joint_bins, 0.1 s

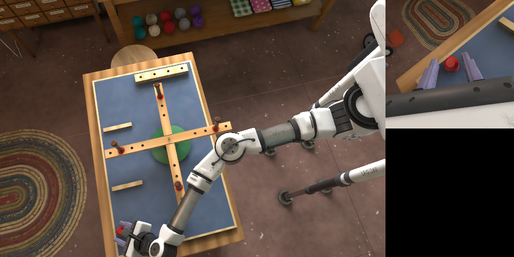R joints 6 82 -93 54 -146 76 87, 1010 155 50, 67 -38 -64, -49 -87 0, 46. Torso joints 636. Base. Camera 756 177 1062, -7 -31 -95, -97 22 0

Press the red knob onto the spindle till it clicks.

127 128 125 126 129 126 129 106 128 128 128 128
